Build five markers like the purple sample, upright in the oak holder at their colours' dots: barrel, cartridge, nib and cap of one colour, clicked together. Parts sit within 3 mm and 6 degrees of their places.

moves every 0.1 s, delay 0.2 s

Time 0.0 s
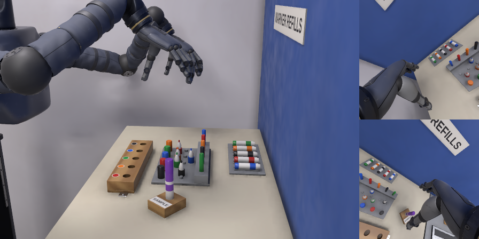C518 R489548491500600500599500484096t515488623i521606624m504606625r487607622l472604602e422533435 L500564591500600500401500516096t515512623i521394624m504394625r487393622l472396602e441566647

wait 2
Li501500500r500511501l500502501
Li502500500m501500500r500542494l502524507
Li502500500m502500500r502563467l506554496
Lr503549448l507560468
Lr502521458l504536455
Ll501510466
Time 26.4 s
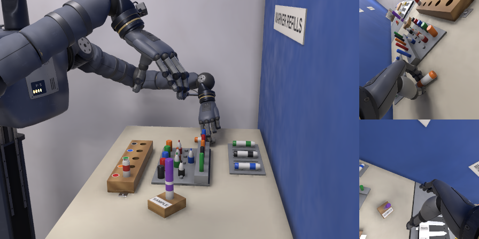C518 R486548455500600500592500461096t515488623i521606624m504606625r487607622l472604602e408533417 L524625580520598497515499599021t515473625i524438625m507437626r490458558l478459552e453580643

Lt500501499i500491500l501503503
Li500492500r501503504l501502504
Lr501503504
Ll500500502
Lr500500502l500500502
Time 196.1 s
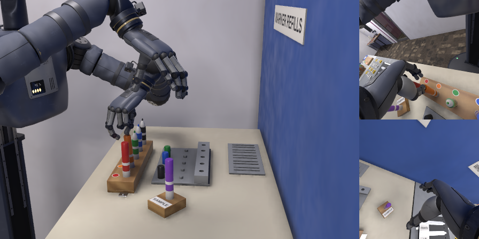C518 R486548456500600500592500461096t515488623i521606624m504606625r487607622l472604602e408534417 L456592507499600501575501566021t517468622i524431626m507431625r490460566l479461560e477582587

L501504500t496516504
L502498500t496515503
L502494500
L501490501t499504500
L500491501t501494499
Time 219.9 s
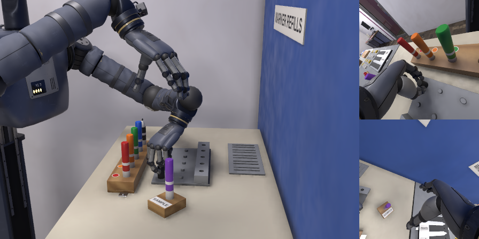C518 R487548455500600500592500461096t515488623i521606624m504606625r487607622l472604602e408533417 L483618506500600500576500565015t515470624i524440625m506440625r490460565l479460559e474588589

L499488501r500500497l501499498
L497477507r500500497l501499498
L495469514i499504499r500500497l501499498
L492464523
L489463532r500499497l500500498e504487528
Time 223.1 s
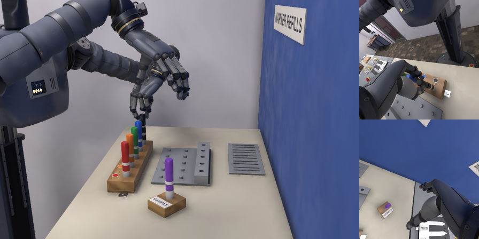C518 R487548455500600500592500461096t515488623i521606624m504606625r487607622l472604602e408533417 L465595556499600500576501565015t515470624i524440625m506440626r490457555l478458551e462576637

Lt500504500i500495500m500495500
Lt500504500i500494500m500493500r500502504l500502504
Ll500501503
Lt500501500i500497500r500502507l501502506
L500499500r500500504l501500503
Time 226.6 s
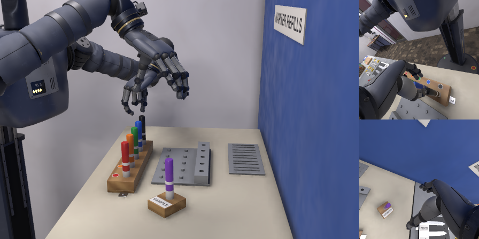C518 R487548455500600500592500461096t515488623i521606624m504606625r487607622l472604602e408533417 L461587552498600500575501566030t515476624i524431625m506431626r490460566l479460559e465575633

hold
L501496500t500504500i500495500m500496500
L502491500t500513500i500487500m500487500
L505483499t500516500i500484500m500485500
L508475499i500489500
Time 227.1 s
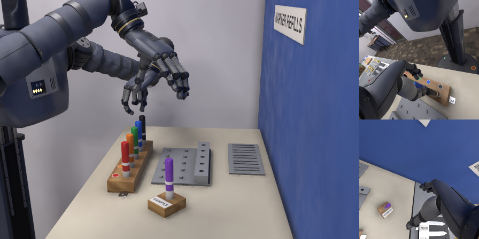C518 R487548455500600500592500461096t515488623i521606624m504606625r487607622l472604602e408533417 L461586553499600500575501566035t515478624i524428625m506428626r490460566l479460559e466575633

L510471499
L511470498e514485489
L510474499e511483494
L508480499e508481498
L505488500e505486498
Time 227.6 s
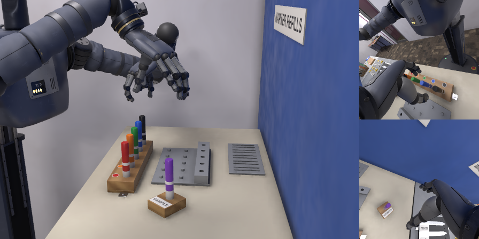C518 R487548455500600500592500461096t515488623i521606624m504606625r487607622l472604602e408533417 L466572552499600500575501566062t515492624i524415625m506415625r490460566l479460559e472568627

L503494500
L502498500
hold
hold
hold
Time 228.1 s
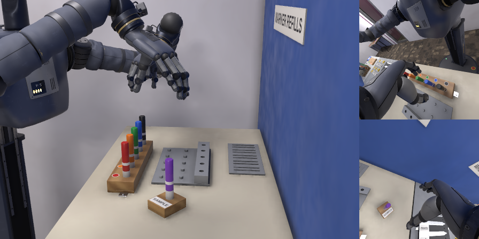C518 R487548455500600500592500461096t515488623i521606624m504606625r487607622l472604602e408533417 L468568552498600500575501566062t515492624i524415625m506415625r490460566l479460559e474564627

hold
hold
hold
hold
hold
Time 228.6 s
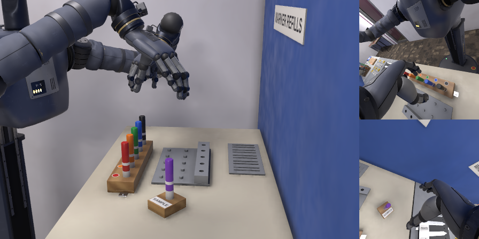C518 R487548455500600500592500461096t515488623i521606624m504606625r487607622l472604602e408533417 L468568552498600500575501566062t515492624i524415625m506415625r490460566l479460559e474564627

hold
hold
hold
hold
hold
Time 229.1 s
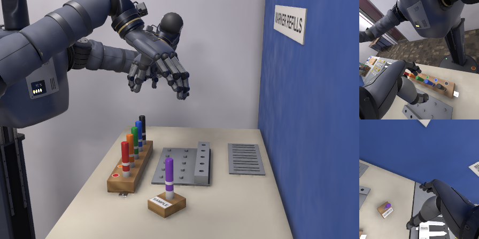C518 R487548455500600500592500461096t515488623i521606624m504606625r487607622l472604602e408533417 L468568552498600500575501566062t515492624i524415625m506415625r490460566l479460559e474564627

done
